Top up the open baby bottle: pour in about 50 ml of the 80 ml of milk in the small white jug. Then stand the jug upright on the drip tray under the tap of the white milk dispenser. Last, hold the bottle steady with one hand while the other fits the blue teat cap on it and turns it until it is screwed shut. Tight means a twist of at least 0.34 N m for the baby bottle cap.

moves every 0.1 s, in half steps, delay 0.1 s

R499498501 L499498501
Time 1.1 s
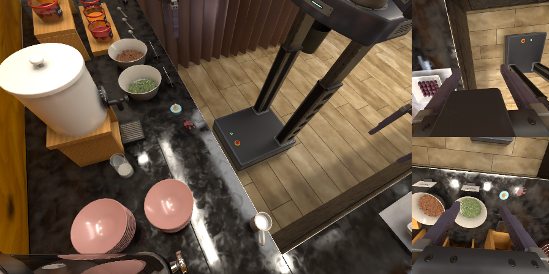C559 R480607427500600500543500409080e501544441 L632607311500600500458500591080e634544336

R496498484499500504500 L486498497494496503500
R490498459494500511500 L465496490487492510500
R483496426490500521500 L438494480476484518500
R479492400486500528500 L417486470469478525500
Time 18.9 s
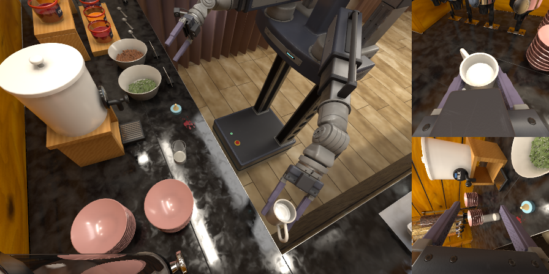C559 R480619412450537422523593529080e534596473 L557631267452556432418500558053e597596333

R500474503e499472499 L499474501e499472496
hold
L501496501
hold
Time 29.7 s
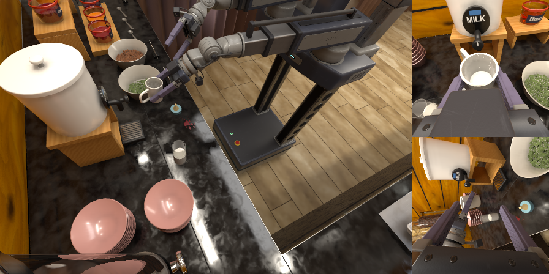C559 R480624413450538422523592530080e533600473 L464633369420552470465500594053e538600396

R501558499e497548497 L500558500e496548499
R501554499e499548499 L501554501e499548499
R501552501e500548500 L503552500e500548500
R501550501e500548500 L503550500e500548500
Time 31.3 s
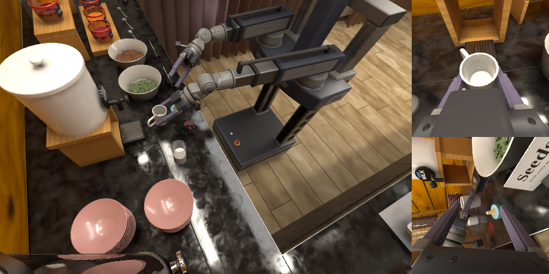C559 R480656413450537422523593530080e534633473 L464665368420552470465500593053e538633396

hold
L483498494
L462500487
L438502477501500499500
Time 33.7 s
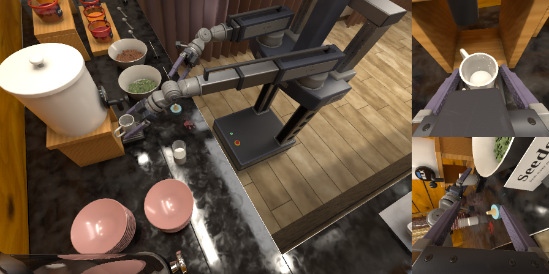C559 R480656413450537422523593530080e533633473 L435669357423557471465500593080e506633384

hold
hold
R503500497503498503500 L525494511499500501500
R506500494506498506500 L555490521499500504500
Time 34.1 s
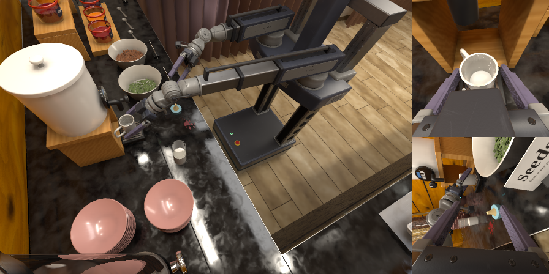C559 R480657412450538422523593530080e534633473 L436669358423557471465500593080e507633385

R507500490507496510500 L588484534497500508500
R508500489508496511500 L606480538497502508500
R507502487510494513500 L617486532497510506500
R508502486511494514500 L619492520499520504500
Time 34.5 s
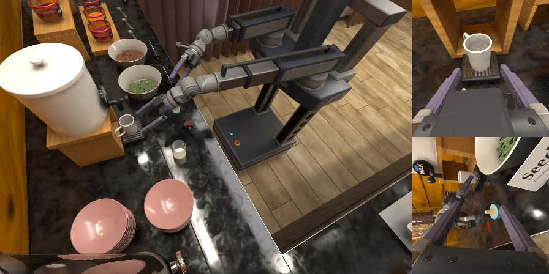C559 R481657410449539423515592536080e535633471 L455666365420553472467500594080e529633391

R510502484513494516500 L615498504500530500500
R510504482514494517500 L610504497500536497500
R510504482516492518500 L609506493501540496500
R511504480517490520500 L615506493501542496500
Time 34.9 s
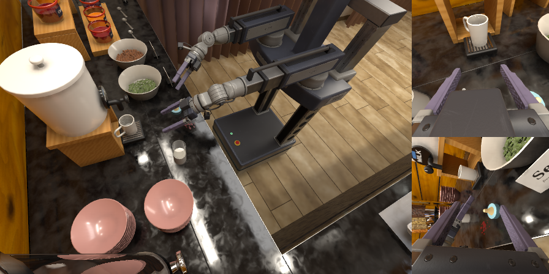C559 R483658407448540424503589545080e536633467 L478667365416554490489500599080e552633383

R511504480516492518500 L615504493500542497500
R510504482514492517500 L612504490500540497500
R508504483514492517500 L606504476500536497500
R510504484513492516500 L600504459499530499500
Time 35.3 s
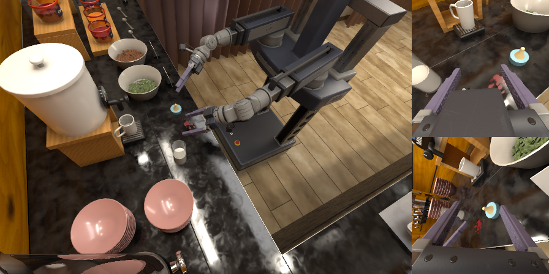C559 R485659403448542426489583554080e538633464 L500668362418555513515500599080e570633370

R510502484511494514500 L593502441499526499500
R507502487510494513500 L582500426500522500500
R506502489511494511500 L548498407500516500500
R504502490510494510500 L513498391500510500500
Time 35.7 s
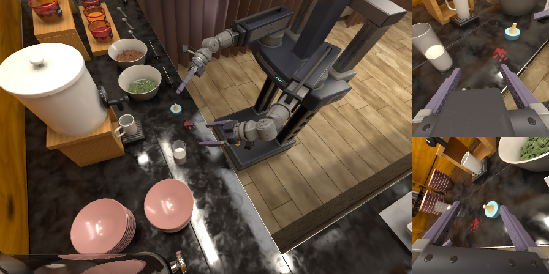C559 R486660400447543427479577560080e539633461 L516668348421555525530500595080e581633352

R504502493508496508500 L483496390501506501500
R504500493507496507500 L470496400501504501500
R504500493506496506500 L472496424
R503500494504496504500 L479496445
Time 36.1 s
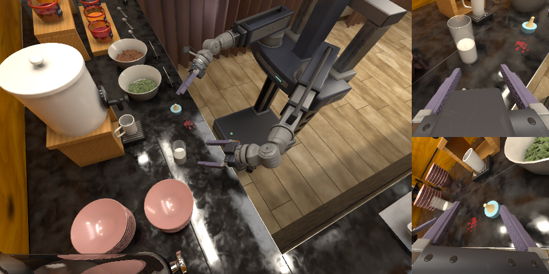C559 R487660398447544427473573563080e540633459 L512667328421555528534500594080e575633331

R503500497503498503500 L489496472499500501500
hold
hold
hold
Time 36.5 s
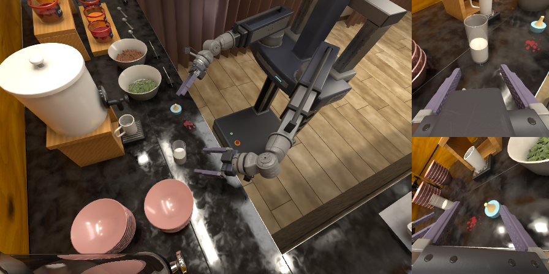C559 R488660398447544427472572564080e540633459 L510667324421554528534500594080e573633328

hold
hold
L479498510
L456498516
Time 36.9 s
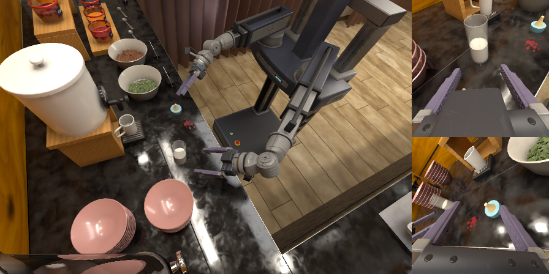C559 R488660398447544427472572564080e540633459 L509667325421554528534500594080e573633328

R499498501 L435500523
L426500525
L428498527
L436498524500500500460
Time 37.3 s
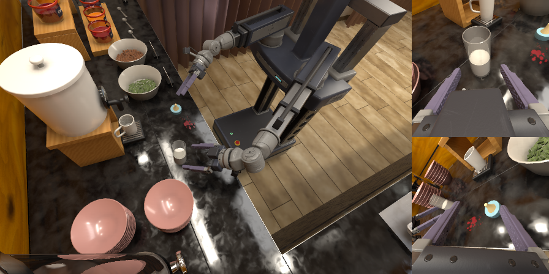C559 R487660398447544427472572564080e540633459 L496667329421555528534500594080e561633331

L452498517500500500460
L465498516500500500460
L480496508
L493496504500500500460
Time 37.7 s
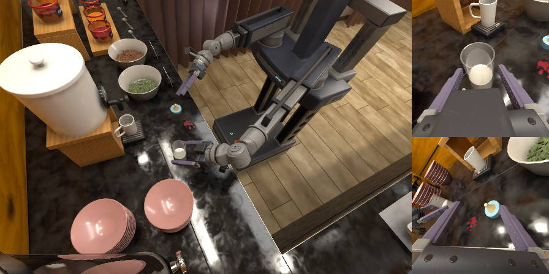C559 R487660398447544427472572564080e540633459 L488667332421555528534500594062e554633333

L500498500500500500460
L501498501500500500460
L501498501500500500490
L501498501500500500490
